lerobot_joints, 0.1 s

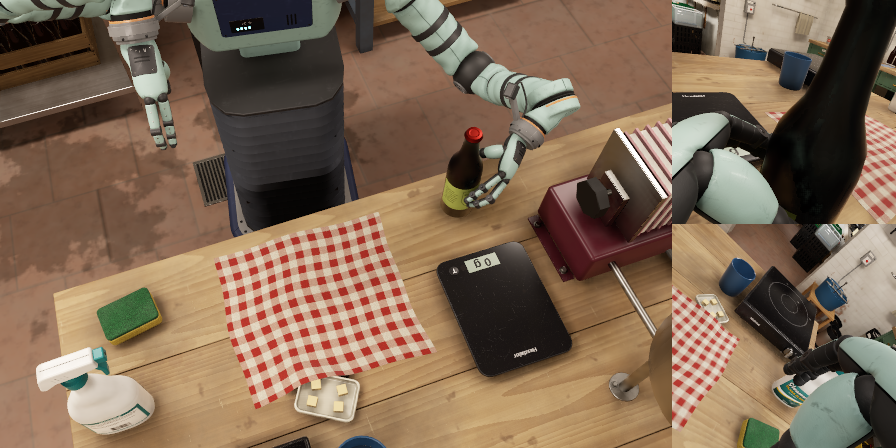R joints 132 73 -74 104 -121 112 -155, 499 -150 340, 0 0 -100, 100 0 0, 81, tips 13 -10 103, 18 89 104, 3 90 105. L joints 32 40 26 97 121 -106 60, 533 322 94, -9 -86 -50, -99 10 0, 81, tips 13 8 104, 18 -88 105, 3 -88 105. Torso joints 187. Base. Camera 1131 18 1073, -49 5 -87, 16 99 -3
{"right_j1.pos": 132.1, "right_j2.pos": 72.8, "right_j3.pos": -74.0, "right_j4.pos": 104.0, "right_j5.pos": -121.0, "right_j6.pos": 111.8, "right_j7.pos": -154.8, "right_grip.pos": 100, "right_thumb_x.pos": 12.6, "right_thumb_y.pos": -10.3, "right_thumb_z.pos": 103.3, "right_index_x.pos": 17.8, "right_index_y.pos": 89.0, "right_index_z.pos": 104.3, "right_middle_x.pos": 3.4, "right_middle_y.pos": 89.6, "right_middle_z.pos": 105.3, "left_j1.pos": 32.2, "left_j2.pos": 39.7, "left_j3.pos": 25.5, "left_j4.pos": 96.6, "left_j5.pos": 121.0, "left_j6.pos": -105.6, "left_j7.pos": 59.8, "left_grip.pos": 100, "left_thumb_x.pos": 12.9, "left_thumb_y.pos": 8.5, "left_thumb_z.pos": 103.9, "left_index_x.pos": 17.8, "left_index_y.pos": -87.7, "left_index_z.pos": 104.7, "left_middle_x.pos": 3.5, "left_middle_y.pos": -87.9, "left_middle_z.pos": 105.2, "t1.pos": 186.5, "forward.pos": 0.0, "left.pos": 0.0, "turn_left.pos": 0.0}

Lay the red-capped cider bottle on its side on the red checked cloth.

{"right_j1.pos": 132.1, "right_j2.pos": 72.8, "right_j3.pos": -74.0, "right_j4.pos": 104.0, "right_j5.pos": -121.1, "right_j6.pos": 111.8, "right_j7.pos": -154.7, "right_grip.pos": 100, "right_thumb_x.pos": 12.6, "right_thumb_y.pos": -10.3, "right_thumb_z.pos": 103.3, "right_index_x.pos": 17.8, "right_index_y.pos": 89.0, "right_index_z.pos": 104.3, "right_middle_x.pos": 3.4, "right_middle_y.pos": 89.6, "right_middle_z.pos": 105.3, "left_j1.pos": 31.9, "left_j2.pos": 38.9, "left_j3.pos": 25.0, "left_j4.pos": 97.5, "left_j5.pos": 120.2, "left_j6.pos": -105.0, "left_j7.pos": 59.9, "left_grip.pos": 90, "left_thumb_x.pos": 12.9, "left_thumb_y.pos": 6.5, "left_thumb_z.pos": 104.9, "left_index_x.pos": 17.8, "left_index_y.pos": -84.7, "left_index_z.pos": 105.7, "left_middle_x.pos": 3.5, "left_middle_y.pos": -84.9, "left_middle_z.pos": 105.2, "t1.pos": 186.6, "forward.pos": 0.0, "left.pos": -0.1, "turn_left.pos": 0.0}
